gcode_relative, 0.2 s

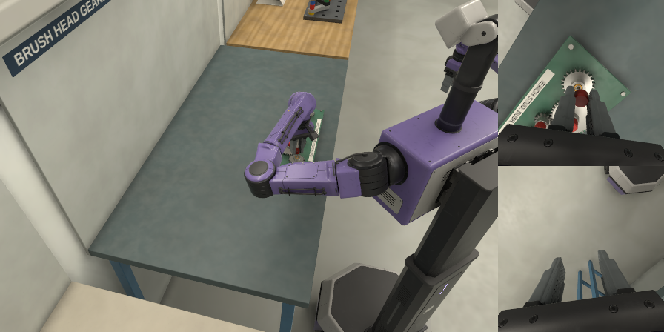R 363 -491 180, 0 0 -100, -9 100 0, 50. L 449 187 83, -1 1 -100, 24 97 1, 21. Base. Camera -385 858 1063, 62 -34 -71, -50 -87 -1

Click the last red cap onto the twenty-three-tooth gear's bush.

T2 G91 G1 X0.4 Y-1.6 Z-4.9 A-0.1 B-0.1 C-0.2 S0.0
